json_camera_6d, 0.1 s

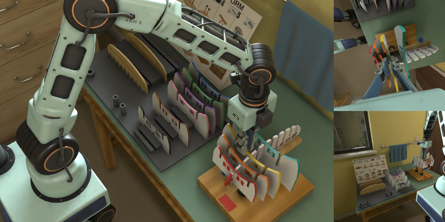R 198 86 1088, 5 64 77, 80 -48 35, 10. Base. Camera 1195, -1 -61 -80
{"arm": {"position": [0.198, 0.086, 1.088], "rotation": [-0.593, -0.601, 0.536, 0.804, -0.483, 0.347], "gripper": 0.010}, "base": [0.000, 0.000, 0.000]}

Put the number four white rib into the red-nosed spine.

{"arm": {"position": [0.198, 0.066, 1.066], "rotation": [-0.593, -0.600, 0.537, 0.803, -0.484, 0.347], "gripper": 0.010}, "base": [0.000, 0.000, 0.000]}
